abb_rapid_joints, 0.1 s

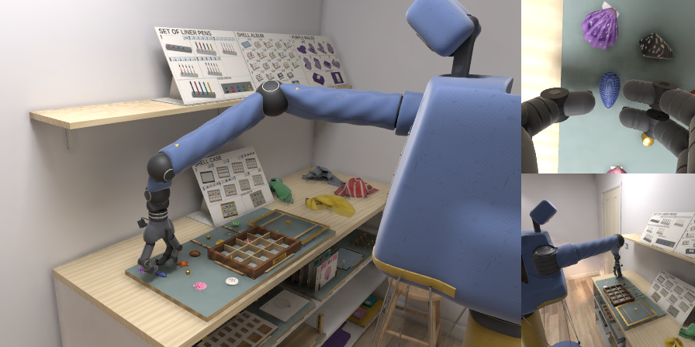R joints 95 -10 -124 65 -59 19 -101, 832 229 45, 1 1 -100, -1 -100 -1, 24, tips 0 -24 159, 15 23 160, -15 23 160. Torso joints 778. Base. Camera -80 1105 772, 50 -81 -30, -85 -53 3
MoveAbsJ [95.5,-10.1,-124.4,64.8,-58.9,18.7,-100.6], vmax, fine, tool0;
g_MoveTo 24.5;
Set_thumb [0.0,-24.3,158.9];
Set_index [15.2,22.8,160.2];
Set_middle [-15.2,22.6,160.1];
Set_torso [777.5];
Set_base [0.0,0.0,0.0];

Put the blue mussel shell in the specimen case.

MoveAbsJ [93.3,-10.1,-123.5,63.3,-59.7,17.0,-102.1], vmax, fine, tool0;
Set_thumb [0.0,-24.4,159.0];
Set_index [15.2,22.8,160.6];
Set_middle [-15.2,22.6,160.5];
